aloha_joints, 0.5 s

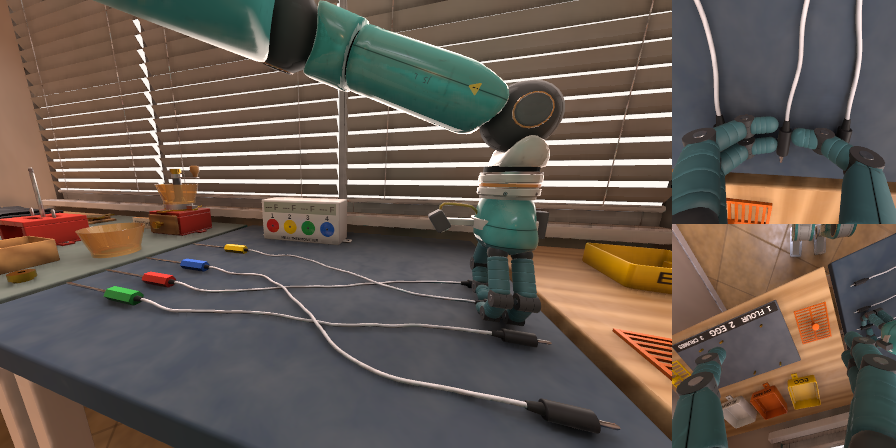R joints 140 81 -87 109 119 -97 -32, 444 -222 259, 0 0 -100, 0 100 0, 126, tips 0 -75 146, 12 74 147, -12 74 147. L joints 123 44 -103 95 -78 65 93, 502 52 -1, -1 0 -100, 94 35 -1, 12, tips 0 16 129, 12 -14 130, -12 -14 130. Torso joints 391. Base. Head 37 12. Camera 171 55 170, 79 58 -21, 60 -80 0
[2.140, 0.773, -1.800, 1.660, -1.364, 1.139, 1.616, 0.10, 0.000, 0.016, 0.129, 0.012, -0.014, 0.130, -0.012, -0.014, 0.130, 2.445, 1.416, -1.520, 1.900, 2.070, -1.696, -0.552, 1.00, 0.000, -0.075, 0.146, 0.012, 0.074, 0.147, -0.012, 0.074, 0.147, 0.391, 0.000, 0.000, 0.000, 0.638, 0.207]

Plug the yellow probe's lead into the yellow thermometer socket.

[2.138, 0.773, -1.801, 1.659, -1.364, 1.138, 1.615, 0.08, 0.000, 0.017, 0.129, 0.012, -0.005, 0.131, -0.012, -0.014, 0.130, 2.445, 1.416, -1.520, 1.900, 2.070, -1.697, -0.552, 1.00, 0.000, -0.075, 0.146, 0.012, 0.074, 0.147, -0.012, 0.074, 0.147, 0.391, 0.000, 0.000, 0.000, 0.637, 0.207]
